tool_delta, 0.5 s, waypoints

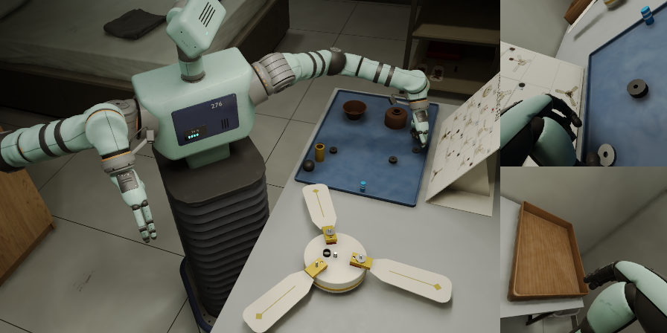R -282 706 638, 0 100 0, 37 0 -93, 81, tips 13 -10 103, 18 89 104, 3 90 105. L 471 1089 1253, 0 100 0, -17 0 99, 24, tips 13 -14 91, 13 -65 91, 5 -37 62. Base. Camera 1938, -6 67 74, 100 10 0

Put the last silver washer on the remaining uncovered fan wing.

R500500500500500500500 L496506512500500494501t500500500i500500500m500499499 B500500500
